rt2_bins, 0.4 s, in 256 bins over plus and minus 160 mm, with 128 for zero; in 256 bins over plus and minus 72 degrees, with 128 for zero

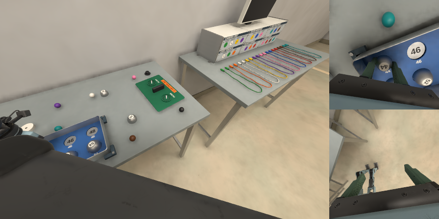R 409 -403 1150, 0 0 -100, 0 -100 0, 110. L 221 534 841, 0 0 -100, 16 -99 0, 42. Base. Camera 194 18 1288, 61 16 -78, 25 -97 0

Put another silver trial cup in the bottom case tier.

0 128 128 128 128 128 128 0 128 128 128 128 128 128 122 128 128 128
